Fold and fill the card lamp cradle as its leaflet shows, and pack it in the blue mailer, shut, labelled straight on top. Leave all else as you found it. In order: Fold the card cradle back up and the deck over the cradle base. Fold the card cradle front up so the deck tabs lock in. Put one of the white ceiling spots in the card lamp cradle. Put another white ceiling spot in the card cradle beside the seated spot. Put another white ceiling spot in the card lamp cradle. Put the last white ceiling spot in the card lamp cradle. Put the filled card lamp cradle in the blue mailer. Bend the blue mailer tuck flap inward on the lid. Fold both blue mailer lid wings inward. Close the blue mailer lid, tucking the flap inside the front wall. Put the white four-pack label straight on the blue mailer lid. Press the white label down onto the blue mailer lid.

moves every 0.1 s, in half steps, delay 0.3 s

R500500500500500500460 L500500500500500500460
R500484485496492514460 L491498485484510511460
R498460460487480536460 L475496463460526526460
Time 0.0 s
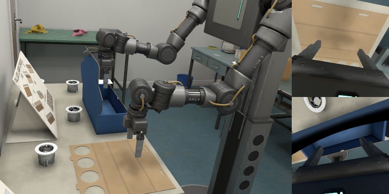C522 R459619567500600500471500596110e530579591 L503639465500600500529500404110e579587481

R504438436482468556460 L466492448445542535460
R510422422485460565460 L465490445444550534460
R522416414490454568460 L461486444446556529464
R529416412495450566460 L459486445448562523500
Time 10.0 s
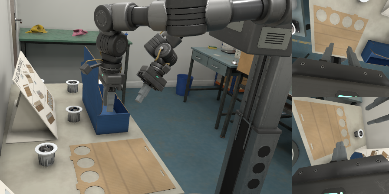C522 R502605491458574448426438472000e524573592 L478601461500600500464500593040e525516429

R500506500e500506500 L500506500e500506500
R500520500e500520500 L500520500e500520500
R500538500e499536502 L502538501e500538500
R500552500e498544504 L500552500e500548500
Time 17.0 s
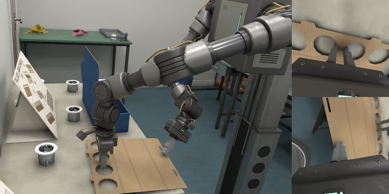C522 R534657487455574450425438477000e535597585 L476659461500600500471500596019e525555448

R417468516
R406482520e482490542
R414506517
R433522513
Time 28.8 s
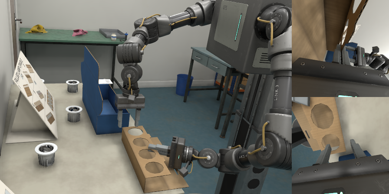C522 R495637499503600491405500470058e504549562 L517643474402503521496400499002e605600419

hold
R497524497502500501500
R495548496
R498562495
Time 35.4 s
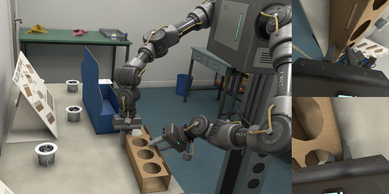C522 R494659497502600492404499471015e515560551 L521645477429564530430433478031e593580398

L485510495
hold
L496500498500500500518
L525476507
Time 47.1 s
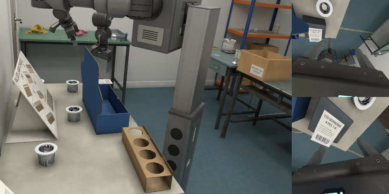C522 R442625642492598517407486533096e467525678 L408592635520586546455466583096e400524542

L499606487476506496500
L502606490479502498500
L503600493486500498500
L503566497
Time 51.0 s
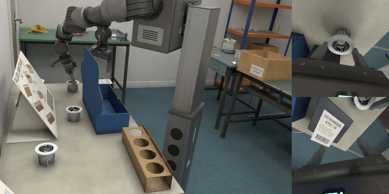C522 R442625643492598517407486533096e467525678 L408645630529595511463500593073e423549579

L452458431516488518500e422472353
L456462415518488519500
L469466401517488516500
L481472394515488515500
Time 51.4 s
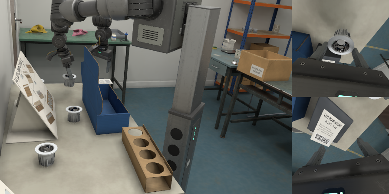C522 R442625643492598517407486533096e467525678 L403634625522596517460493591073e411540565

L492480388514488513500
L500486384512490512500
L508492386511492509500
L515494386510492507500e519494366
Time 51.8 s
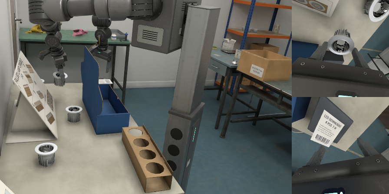C522 R442625643492598517407486533096e467525678 L397628604508595529454477586073e400537533

L521496387508490506500
L525496387508492506500
L531500385507492505500
L532498387507492505500
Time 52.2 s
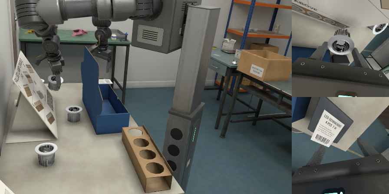C522 R442625642492598517407486533096e467525678 L398626581499593537450468580073e402536503

L535500389507492503500
L538500392507492503500
L543500392506492502500
L545498391506494502500
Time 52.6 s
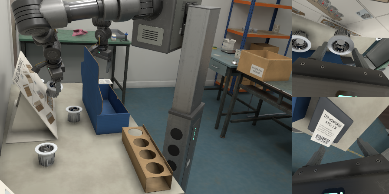C522 R442625642492598517407486533096e467525678 L405626558493591541447462576073e411535477

L547498392506494502500
L549498393504492502500
L553498394504492500500
L554498395504492500500
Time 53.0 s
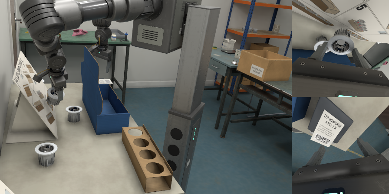C522 R442625643492598517407486533096e467525678 L413626536489589544444458571073e427532455

L555498398504494500500
L558498397504494500500e592452453
L561496400503492499500e593456462
L563494401503492499500
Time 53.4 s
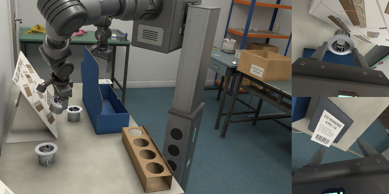C522 R442625642492598517407486533096e467525678 L424625515486587546440455567073e446524439

L566494402503492497500
L568494403502492496500
L571494407502492494500
L575494408502492494500e566460494
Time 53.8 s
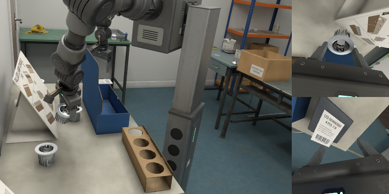C522 R442625642492598517407486533096e467525678 L436624494484586548437454563073e465514431

L575492413501492494500e563464497
L577492418501490494500
L577492424499490493500
L577492429499492493500
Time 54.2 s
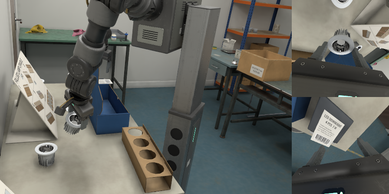C522 R442625642492598517407486533096e467525678 L450623476484586549432455558073e479505429

L582492431498490490500
L590492432498490488500
L598494436497488486500e541482505
L604494441494486484500e543484506
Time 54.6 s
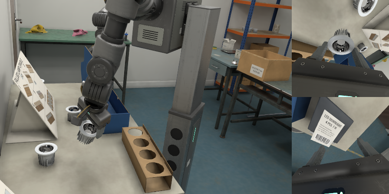C522 R442625642492598517407486533096e467525678 L466622460485587547426459553073e489498429

L611498450491486481500e556488507
L615500461490486478500e585494511
L619506478489484476500e607504516
L621512492485482474500e617514522
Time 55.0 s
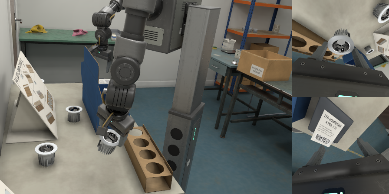C522 R442625642492598517407486533096e467525678 L486620447490590543418468547073e498495430

L623522508482482470500e617526527
L611526520482484470500e607534529
L571518518489490480500e566526520
Le525512509
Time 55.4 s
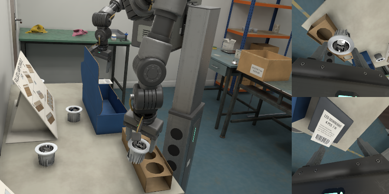C522 R442625642492598517407486533096e467525678 L510622443501594535409487539073e517495434

L502500501499500497500
hold
hold
L501502498500518500500
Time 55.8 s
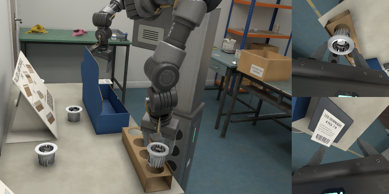C522 R443625643491598517407486533096e467525678 L523626446510595529406499534073e532500438

L501504498500536500500e481504489
L501504498500544500500
L499504497500544500500
L501504498500542500500e480506491
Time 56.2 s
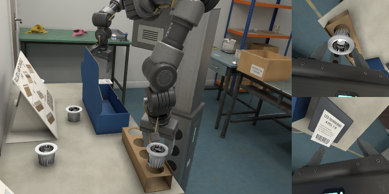C522 R443625643491598517407486533096e467525678 L523626446513595528409500541073e531500437

L501504498500540500500
L503506499500538500500e487510494
L503508497498536499500e493514495
L501522498498528499500e513538499
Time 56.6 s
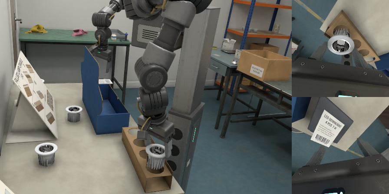C522 R442625642492598517407486533096e467525678 L523627445520595523425500566073e526500435

L501538498500520500500e533556504
L500554500e546576509
L502558501e545584513
Re500500500 L500550500e534572513
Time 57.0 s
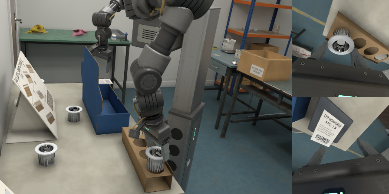C522 R442625643492598517407486533096e467525678 L523630445525595517442501581073e526504434

L500534500e521554511
L500516500e511526505
Le504508502
hold
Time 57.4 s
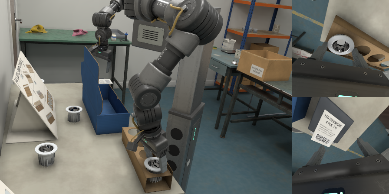C522 R443625642492598517407486533096e467525678 L523641445526595517444500583073e534519437

L500496500
hold
L500500500500500500511
hold
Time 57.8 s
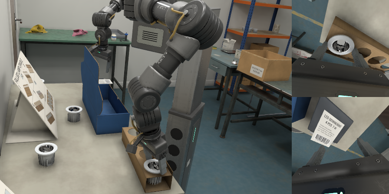C522 R442625642492598517407486533096e467525678 L523642445526595517444500583073e536523437

hold
hold
hold
hold
Re500500500 L500476500e493472497
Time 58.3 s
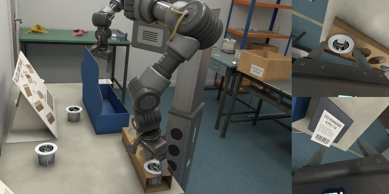C522 R442625643492598517407486533096e467525678 L523642445526595517444500583084e536523437

L494450498500502500512e476438490
L469434486501506498500e450426480
L438430473500512496500e428434475
L419434467502516494500e419448476
L412438466502516494500
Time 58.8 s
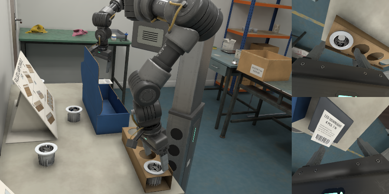C522 R443625642492598517407486533096e467525678 L522636444526595517445500583094e534517436

L407442468502516496500
L404448476502518496500
L399456482503518499500
L393464490502518501500e424492493
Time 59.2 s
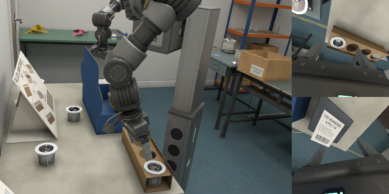C522 R442625642492598517407486533096e467525678 L506622438531594515454501589096e518505432

L389478500503520503500e426504494
L384488511502520505500e426514494
L388500521503520508500e433520495
L390510533503522512500e434528497
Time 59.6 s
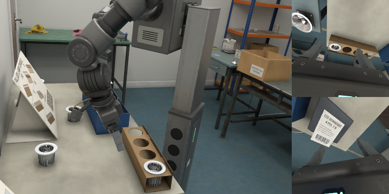C522 R442625642492598517407486533096e467525678 L485614435533594512465500594096e502500430

L395518541504524515500e435530500
L396524549504524517500e438532501
L396528553502526520500e442534503
L398532554500528524500e443532506
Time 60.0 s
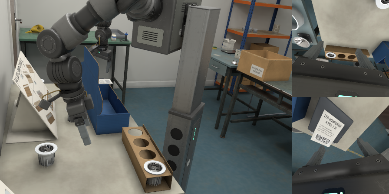C522 R442625642492598517407486533096e467525678 L463615439528595509480496598096e488504429

L403540552498526525500e442530508
L409552550496526524500e436536511
L416564547494522524500
L428568541491518520500
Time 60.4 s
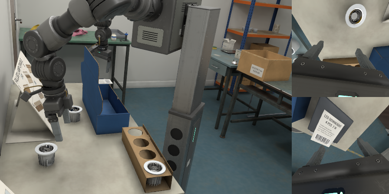C522 R442625642492598517407486533096e467525678 L442621450516599506499494600096e475510429

L457546525494510513500
L483518510498504506500
hold
hold
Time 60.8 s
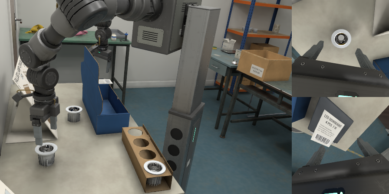C522 R442625642492598517407486533096e467525678 L426633459502600500514500599096e460518433

hold
hold
hold
hold
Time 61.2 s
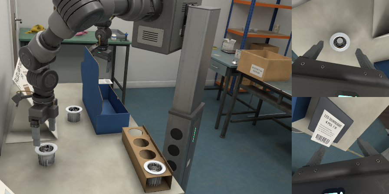C522 R443625642491598517407486533096e467525678 L425634459501600500515500599096e458519434

hold
L507518499499500502500
L511538500
L509548500
